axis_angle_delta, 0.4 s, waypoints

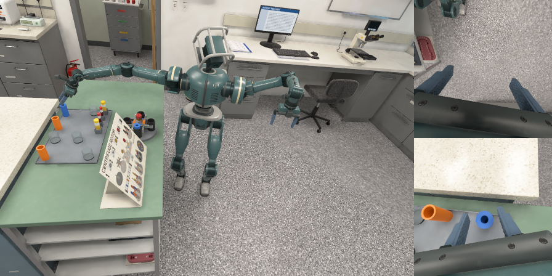R 242 -904 126, 31 -53 -79, -86 -51 1, 54. L 335 473 285, 0 0 -100, 0 100 0, 110. Base. Camera 1432 38 1034, -76 2 -65, -9 99 13

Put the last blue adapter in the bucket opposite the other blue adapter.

right position: 0.1 0.1 -3.3; rotation: 0.73 0.31 0.61 0.8
left position: 0.0 0.0 0.0
